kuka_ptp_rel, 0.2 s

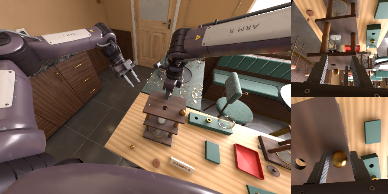R joints 134 7 -131 93 -53 42 -79, 503 -37 359, 0 0 -100, 95 -30 0, 38. L joints 114 39 -118 75 -70 65 17, 524 156 387, -29 -64 -71, 91 -42 0, 40. Torso joints 777. Base. Head 11 49. Camera 134 17 745, 64 13 -76, 19 -98 0

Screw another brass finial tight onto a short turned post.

R: PTP_REL {A1 -0.34, A2 -0.06, A3 0.30, A4 -0.14, A5 -0.66, A6 -0.21, A7 -24.88}
